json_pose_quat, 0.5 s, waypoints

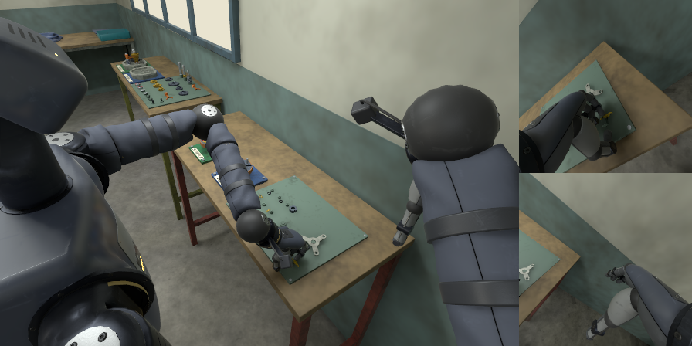R 505 -275 356, 0 0 -100, 100 0 0, 96, tips 15 -12 123, 21 106 124, 4 106 125, -13 107 122, -28 104 102. L 466 -36 7, 0 0 -100, -100 3 0, 17, tips 17 -24 106, 17 -70 107, 6 -43 75, -10 -40 66, -22 -39 59. Base. Camera 131 -389 672, 45 67 -60, 83 -56 0
{"right": {"position": [0.505, -0.275, 0.356], "rotation": [0.001, -0.706, -0.708, 0.002], "gripper": 0.096, "thumb": [0.015, -0.012, 0.123], "index": [0.021, 0.106, 0.124], "middle": [0.004, 0.106, 0.125], "ring": [-0.013, 0.107, 0.122], "little": [-0.028, 0.104, 0.102]}, "left": {"position": [0.466, -0.036, 0.007], "rotation": [0.001, 0.695, -0.719, 0.001], "gripper": 0.017, "thumb": [0.017, -0.024, 0.106], "index": [0.017, -0.070, 0.107], "middle": [0.006, -0.043, 0.075], "ring": [-0.010, -0.040, 0.066], "little": [-0.022, -0.039, 0.059]}, "base": [0.000, 0.000, 0.000]}

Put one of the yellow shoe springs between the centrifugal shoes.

{"left": {"position": [0.468, -0.036, 0.001], "rotation": [0.001, 0.696, -0.718, 0.001], "gripper": 0.018, "thumb": [0.016, -0.024, 0.106], "middle": [0.006, -0.043, 0.074], "little": [-0.021, -0.039, 0.060]}}
